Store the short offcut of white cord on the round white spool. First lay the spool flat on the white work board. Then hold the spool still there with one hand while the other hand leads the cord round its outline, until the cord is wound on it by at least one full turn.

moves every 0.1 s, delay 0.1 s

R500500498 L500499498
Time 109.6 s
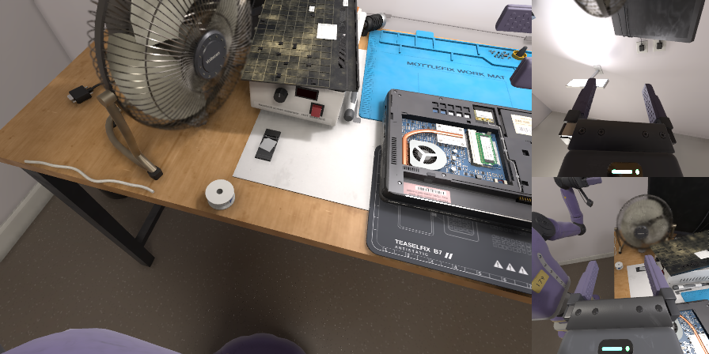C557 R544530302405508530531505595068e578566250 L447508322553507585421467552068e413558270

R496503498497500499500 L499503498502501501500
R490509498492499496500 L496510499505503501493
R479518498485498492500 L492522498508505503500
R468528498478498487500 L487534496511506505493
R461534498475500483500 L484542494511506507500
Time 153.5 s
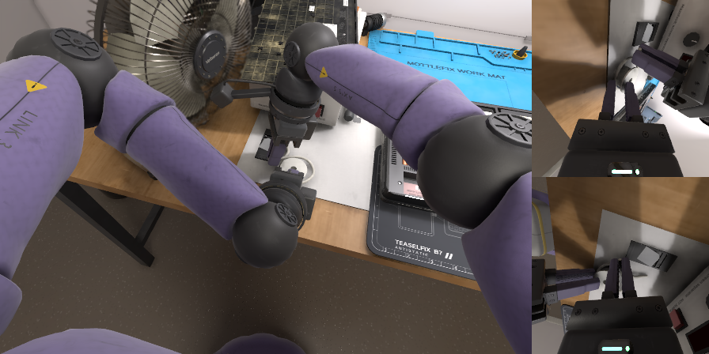C557 R498595322477596488493510599004e535541277 L505594311522564574518423561013e452539300

R502499500501506499508
hold
R500499498500500500500
R500498498
R501491498
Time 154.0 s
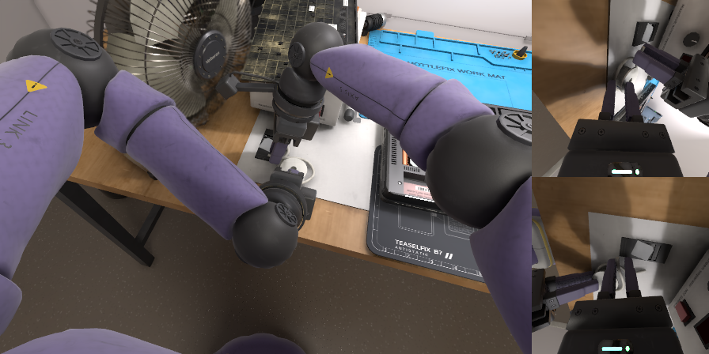C557 R498595323476597491504510599012e535541277 L505594311522564574518423561013e452539300

R503483499501502501507
R510479500501511503500
R518478501502520506515
R524479502503526508500
R525481502502528509503
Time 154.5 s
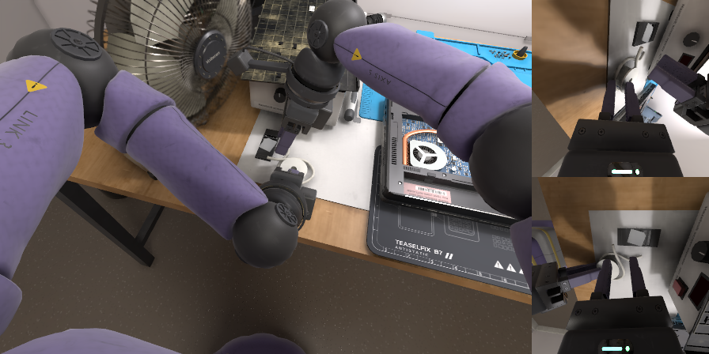C557 R502587324471596497520509598027e545537277 L505594311522564574518423561013e452539300

R519487501502522507500
R512492500501514504500
R506496500500507502500
hold
hold
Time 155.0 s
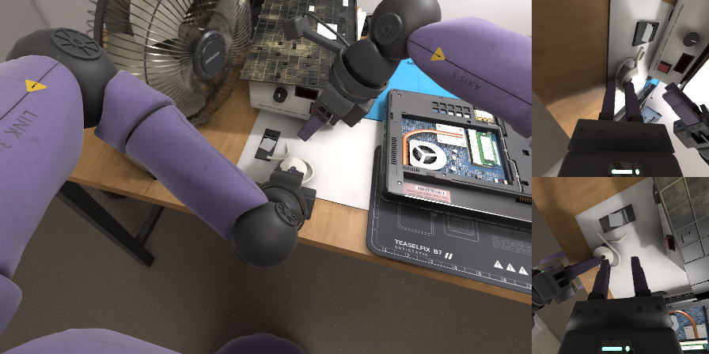C557 R511580326462592512551510585030e559536272 L505594311522564574518423561013e452539300

R499499498
L500500498499500501506
L499495494
L496489490499501501511
L489483484493503504500
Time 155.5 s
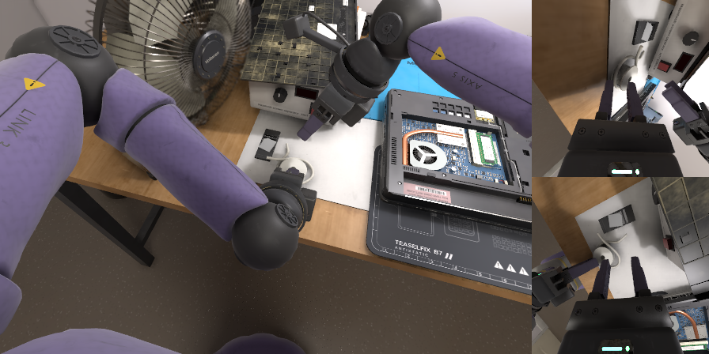C557 R515584328462592512551510585030e564540275 L509597312521565573519424562024e456542302

L483480479486505508507
L478480479481507512500
L476483481478507513503e473467493
L482487484481506510500
L489491489487504507500
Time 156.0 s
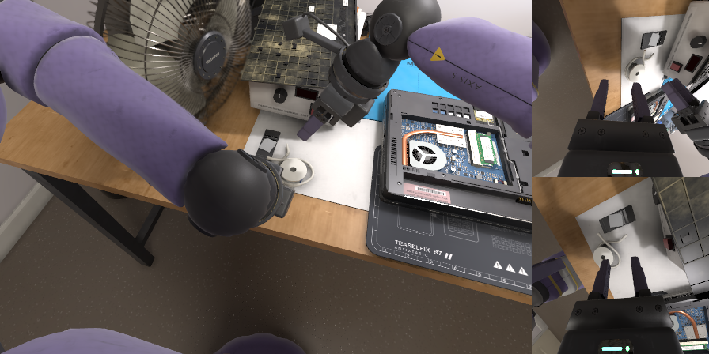C557 R516580323462592512551510585030e564536270 L499583298515586548538450578034e446525297

L495495494494502504500
hold
L500499499
L500499499500500500500
hold
R501500498500501500496
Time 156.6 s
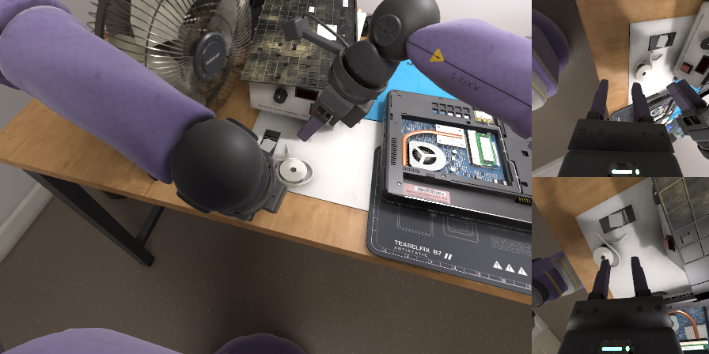C557 R516581323462592512551510585030e564536270 L497582296512591541543458580034e442521295

R503504497501505499500 L500500499
R505509497502510498496
R509515496503518497500
R512522494504525496496
R512524493505524496500
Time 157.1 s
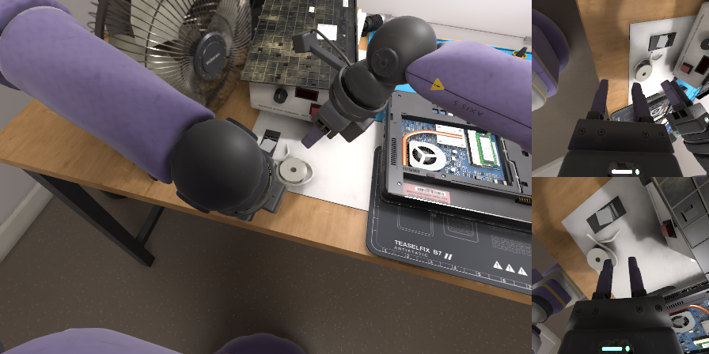C557 R519586323469592522569505572019e568537268 L497582296512591541542458580034e442521295

R509522494504520497496
R503518495502512499500
R496514494500504500496
R493507494
R493502494500500500497
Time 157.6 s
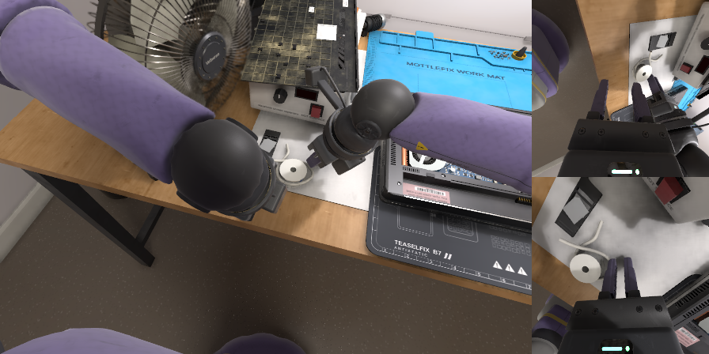C557 R520599325479592533584500554010e569544271 L496584301512591541542458581034e441523300

hold
R498501497500500500497
hold
hold
hold
R504498501
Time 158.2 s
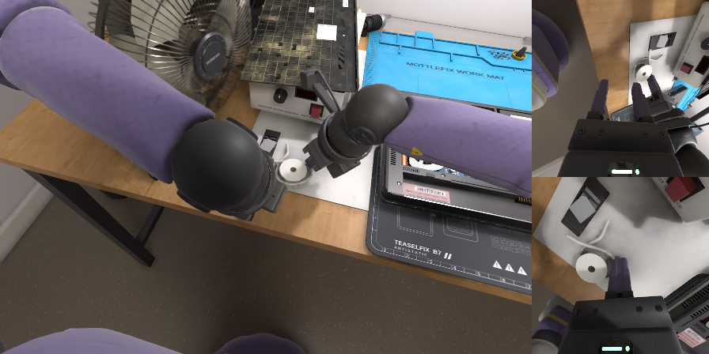C557 R518599324479592533584500554000e569544271 L496584301512591541542458581034e441523300

R507493503499499499507
R509480502
R509468500501500500537
R510464496503500502500
R511466494503500502530
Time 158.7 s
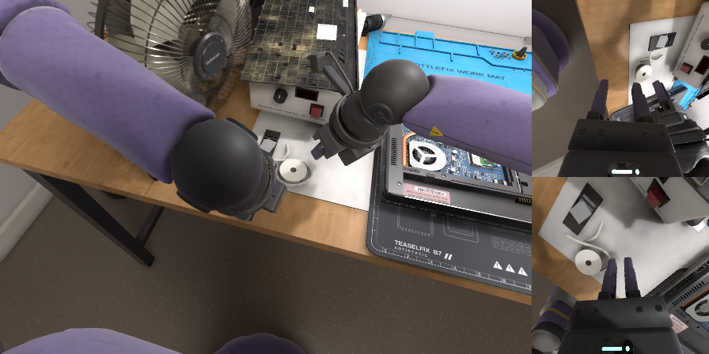C557 R523588320479592533584500554018e572538265 L497582296512591541542458580034e442521295

R509475495502500502500
R505484497502500501500
R502492498
Re500496501
hold
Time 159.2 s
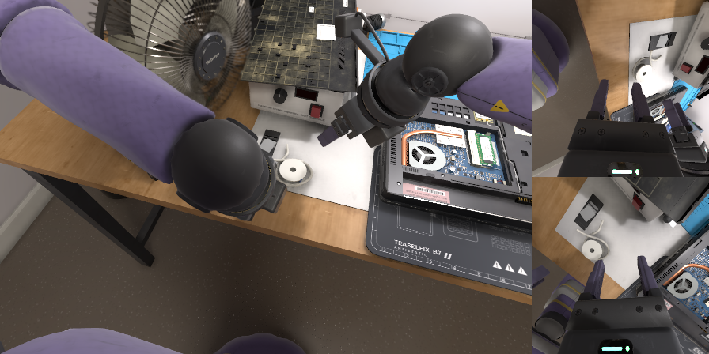C557 R525579324477590537584500555048e577535267 L496584301512591541542458581034e441523300

hold
hold
R500500498
hold
hold
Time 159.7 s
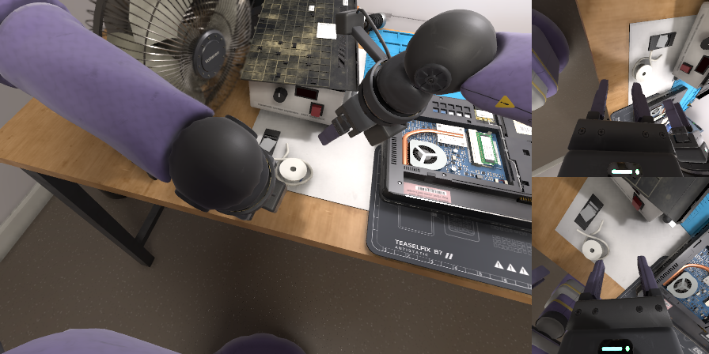C557 R526580323477590537584500554048e577535266 L497585301512591541542458581034e441525299

hold
hold
hold
hold
hold
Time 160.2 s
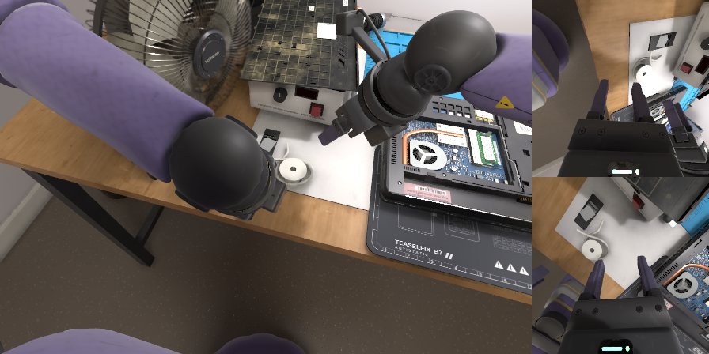C557 R526581323477590537584500554048e577535266 L497586301512591541542458581034e442525299

done
